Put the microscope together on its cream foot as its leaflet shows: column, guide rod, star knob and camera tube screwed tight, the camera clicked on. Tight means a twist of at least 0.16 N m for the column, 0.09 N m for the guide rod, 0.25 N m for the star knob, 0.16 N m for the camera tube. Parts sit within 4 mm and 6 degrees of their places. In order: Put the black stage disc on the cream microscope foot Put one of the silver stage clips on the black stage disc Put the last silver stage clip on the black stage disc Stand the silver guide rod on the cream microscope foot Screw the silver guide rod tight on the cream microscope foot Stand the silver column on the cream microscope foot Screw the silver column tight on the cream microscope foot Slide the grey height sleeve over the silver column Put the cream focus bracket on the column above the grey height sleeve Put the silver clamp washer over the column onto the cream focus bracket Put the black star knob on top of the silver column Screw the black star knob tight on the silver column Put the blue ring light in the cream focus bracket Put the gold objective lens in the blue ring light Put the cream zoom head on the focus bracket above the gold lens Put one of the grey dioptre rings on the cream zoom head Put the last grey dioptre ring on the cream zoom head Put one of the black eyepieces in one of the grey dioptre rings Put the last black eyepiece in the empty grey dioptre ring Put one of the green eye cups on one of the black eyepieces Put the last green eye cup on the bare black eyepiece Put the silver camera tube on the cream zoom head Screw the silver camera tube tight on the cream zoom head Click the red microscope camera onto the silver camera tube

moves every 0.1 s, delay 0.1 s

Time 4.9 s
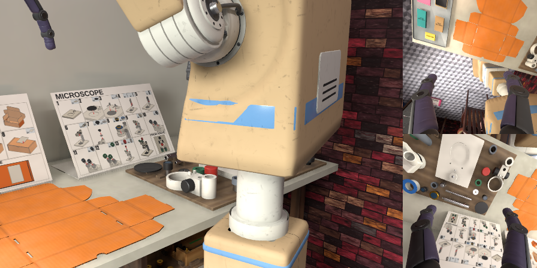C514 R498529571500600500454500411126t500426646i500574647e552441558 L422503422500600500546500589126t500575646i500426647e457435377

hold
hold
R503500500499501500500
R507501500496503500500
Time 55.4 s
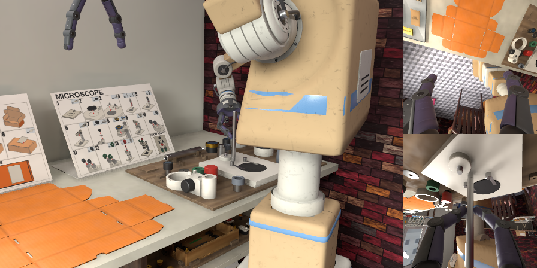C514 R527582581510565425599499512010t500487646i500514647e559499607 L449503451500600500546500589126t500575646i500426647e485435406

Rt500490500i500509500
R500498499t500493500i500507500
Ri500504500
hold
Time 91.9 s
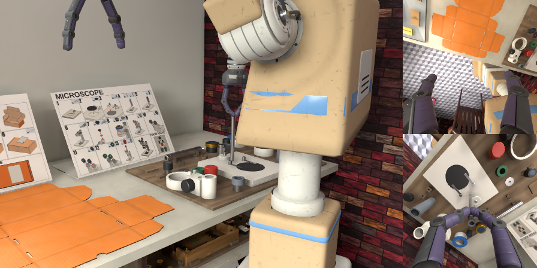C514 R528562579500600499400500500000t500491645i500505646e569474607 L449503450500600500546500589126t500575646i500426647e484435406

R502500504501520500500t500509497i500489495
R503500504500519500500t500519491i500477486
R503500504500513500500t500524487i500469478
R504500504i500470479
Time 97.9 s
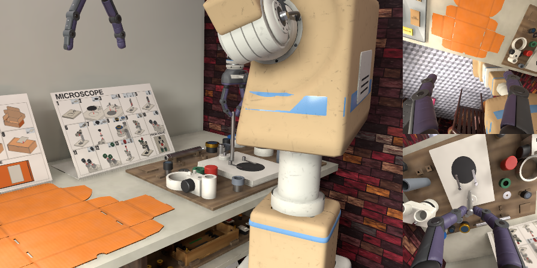C514 R527563582500600499410499457008t500487646i500512647e570473607 L449503451500600500546500589126t500575646i500426647e485435406

Rt500523488i500467480
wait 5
R500497499
hold
hold
R500497499500503500500
R500497499500506500500
R501497499500508500500
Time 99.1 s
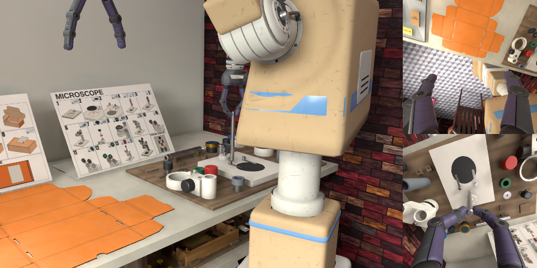C514 R527563582500600499409499458007t500488646i500512646e570473607 L449503451500600500546500589126t500575646i500426647e485435406

R501497499500507501500
R500497499501505500500
R500497499501502500500
hold
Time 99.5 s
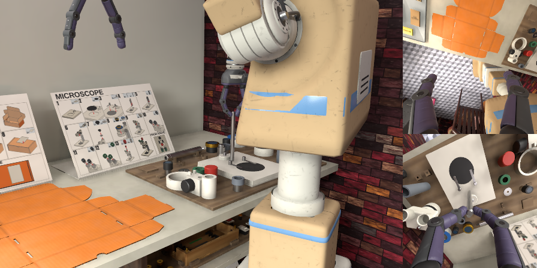C514 R527563582499600499406499466007t500488646i500512646e570473607 L449503451500600500546500589126t500575646i500426647e485435406

hold
R501497499500504500500
R501497499500508500500
R500497499500510500500
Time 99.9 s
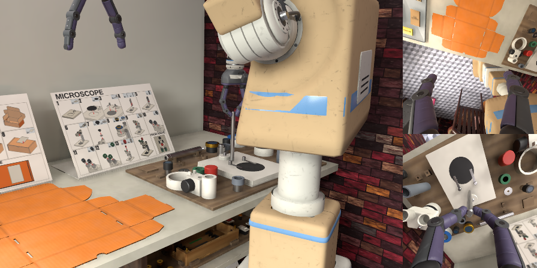C514 R527563582500600499405499468007t500488646i500512646e570473607 L449503451500600500546500589126t500575646i500426647e485435406

R500497499500510500500
hold
hold
R501497498500501500500
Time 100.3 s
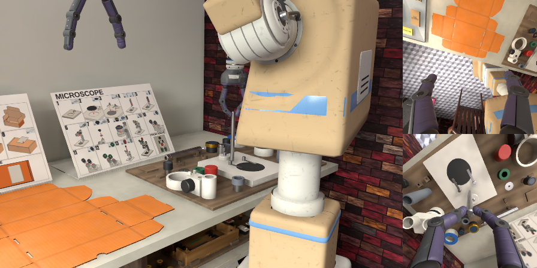C514 R527563582500600499402499479007t500488646i500511646e570474607 L449503451500600500546500589126t500575646i500426647e485435406

hold
hold
hold
hold
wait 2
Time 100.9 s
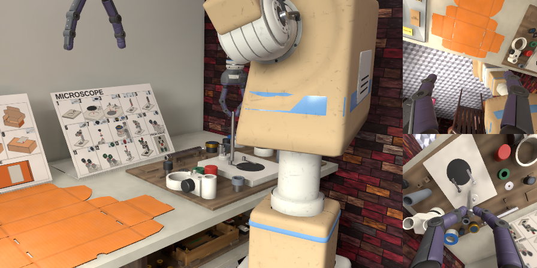C514 R527563582500600499402499480007t500488646i500512646e570474607 L449503451500600500546500589126t500575646i500426647e485435406

hold
R500497498500505500500
R500497498500510500500
R501497498500513500500
R501497498500512500500
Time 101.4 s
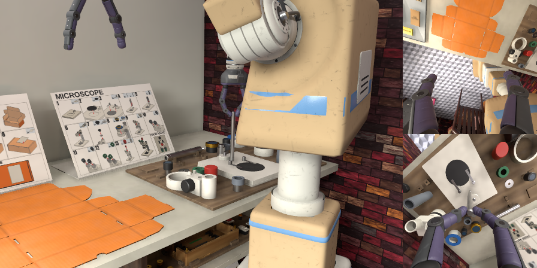C514 R527563582500600499401500488007t500488646i500511646e570474607 L449503451500600500546500589126t500575646i500426647e485435406

R501497498500508500500
hold
R500497499
hold
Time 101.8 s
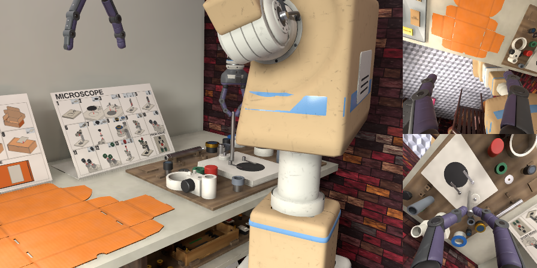C514 R527563581500600499400500497007t500488646i500511646e570474607 L449503451500600500546500589126t500575646i500426647e485435406

Rt500526485i500462475
Rt500530482i500458470
Rt500530481i500457469
R501497500500503500500
R501497500500506500500
R501497500501508500500e499496499
R500497499501508500500
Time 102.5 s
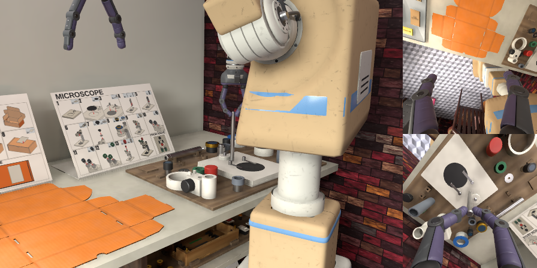C514 R527563581500600499400500502006t500488645i500511646e570474607 L449503451500600500546500589126t500575646i500426647e485435406

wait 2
R501497500
hold
Rt500523488i500466479
R501496500500501500500t500508497i500487495
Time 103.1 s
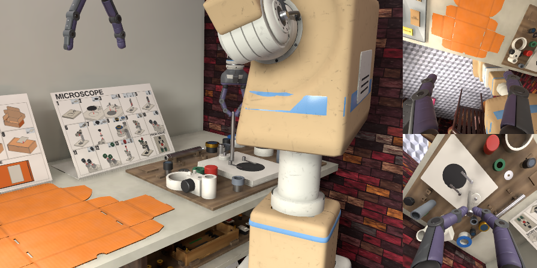C514 R527563581500600499400500507006t500488645i500511646e570474607 L449503451500600500546500589126t500575646i500426647e485435406

Rt500499500i500501500
Rt500497500i500503500
Rt500496499i500504499
Rt500487499i500513499
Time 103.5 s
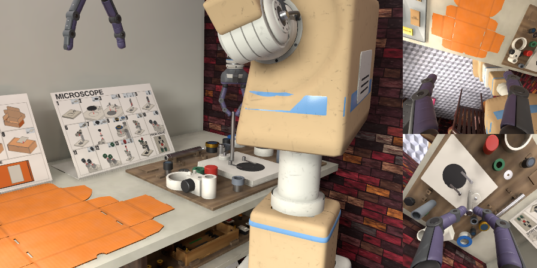C514 R527562581500600499400500508013t500485646i500514647e570473607 L449503451500600500546500589126t500575646i500426647e485435406

Rt500488500
Rt500493500i500508500
Rt500499501
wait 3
R500496499
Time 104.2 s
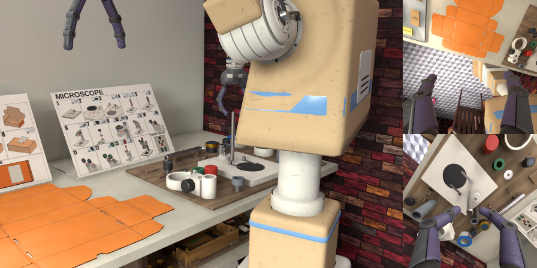C514 R527562581500600499400500508035t500474646i500525646e570473607 L449503451500600500546500589126t500575646i500426647e485435406

R501488499
R501478499e504484495
R501469499e507476492
R501463498e508475491
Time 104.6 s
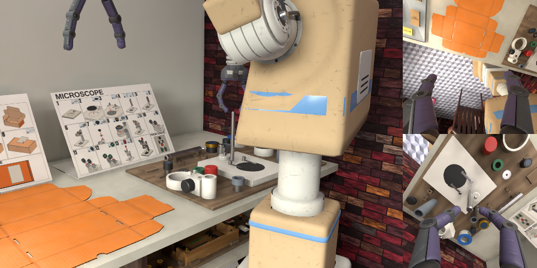C514 R527558582499600499400500508034t500474646i500525646e572470606 L449503451500600500546500589126t500575646i500426647e485435406

R501461498e508474489
R500461499e508475488
R498467501499501500500e507481490
R496478503498503502500
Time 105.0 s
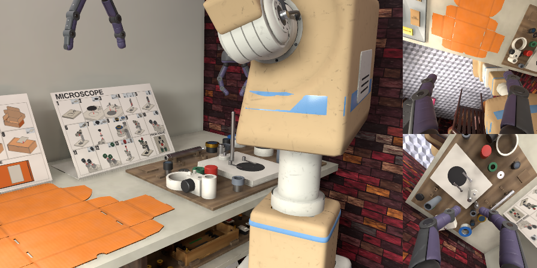C514 R527543581499600499400499508034t500474646i500525646e576460602 L449503451500600500546500589126t500575646i500426647e485435406

R492496507496506503500
R488513512494508505500
R482529516492511507500
R478537519490514509500
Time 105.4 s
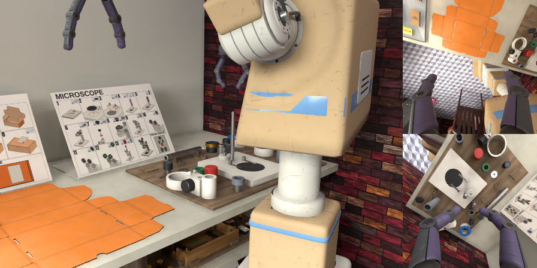C514 R523540584495600494401496515034t500474646i500525646e578461603 L449503450500600500546500589126t500575646i500426647e485435407

R476542521489515509500
R475544522488515509500e500542515
R475543521487515509500e499542512
R475544522486516509500e498538509
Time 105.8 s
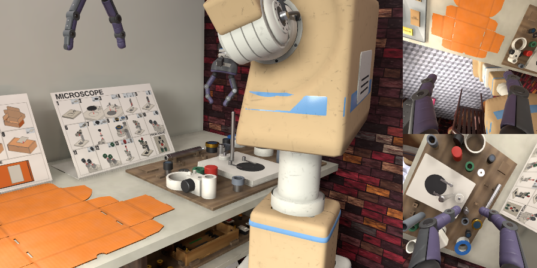C514 R513557592482596480407490535035t500474646i500525646e578475609 L449503451500600500546500589126t500575646i500426647e485435406

R474545523486516508500
R475544522486515507500
R475545522485515507500
R476543521485514507500
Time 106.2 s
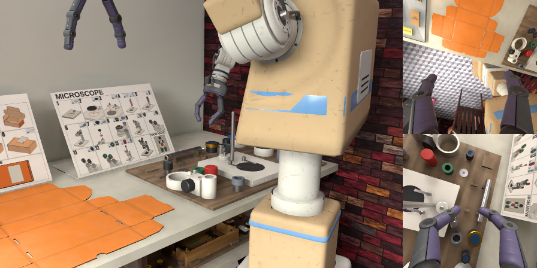C514 R501575601468589466418492556035t500474646i500525646e574490611 L449503451500600500546500589126t500575646i500426647e485435406

R479538517487512506500
R482530513490509505500
R486523505493506503500
R489517499496504502500
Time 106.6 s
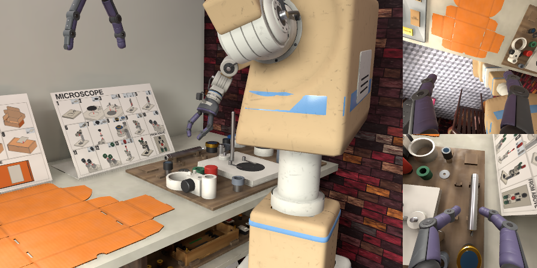C514 R492590609456579456428499570035t500474646i500525646e565505609 L449503451500600500546500589126t500575646i500426647e485435406

R494509496
hold
hold
hold
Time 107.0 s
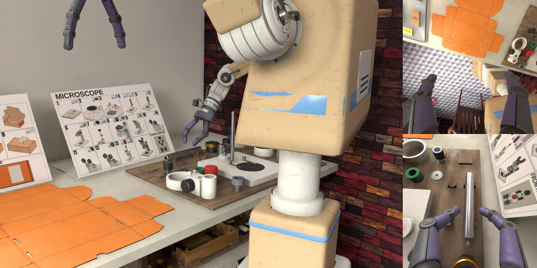C514 R489595608454576455430500572035t500474646i500525646e562510607 L449503451500600500546500589126t500575646i500426647e485435406

hold
hold
R500500499
hold
hold
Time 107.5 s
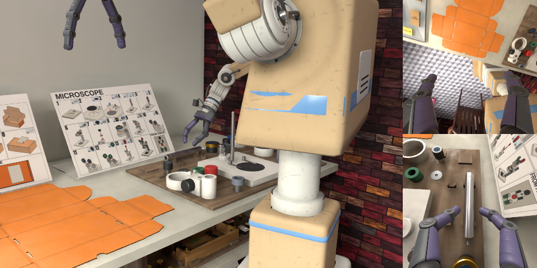C514 R489595609453576455431500572035t500474646i500525646e562510607 L449503451500600500546500589126t500575646i500426647e485435406

hold
R499503495
R496509491
R493514488500499500500
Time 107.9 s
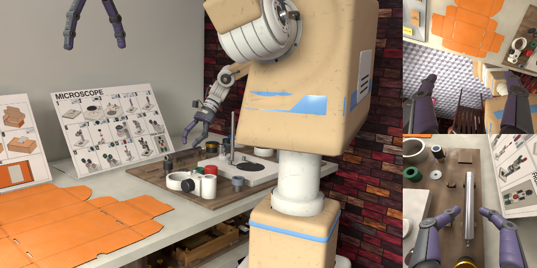C514 R489597608454576455431500572035t500474646i500525646e561511606 L449503451500600500546500589126t500575646i500426647e485435406

R491514488
R492513489
R493510491
R497505494
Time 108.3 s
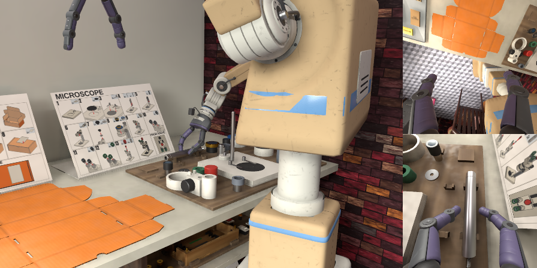C514 R485603604454576454430500571035t500474646i500525646e557516603 L449503451500600500546500589126t500575646i500426647e485435406

hold
R501498499501500500500
hold
Rt500506500i500496501
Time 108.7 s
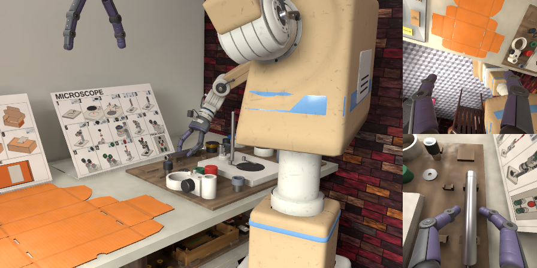C514 R484604603454577455430500571035t500474646i500525646e556517602 L449503451500600500546500589126t500575646i500426647e485435406

R501499498
Rt500506500i500495500
Rt500506500i500494500
Rt500503500i500494500
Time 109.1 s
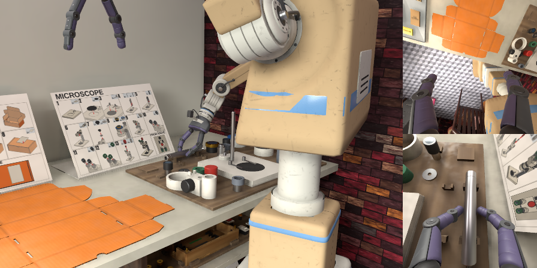C514 R484605603454577455430500571024t500480646i500521647e556517602 L449503451500600500546500589126t500575646i500426647e485435406

Ri500499499
Rt500511496i500485494
Rt500521490i500471486
Rt500528485i500463479
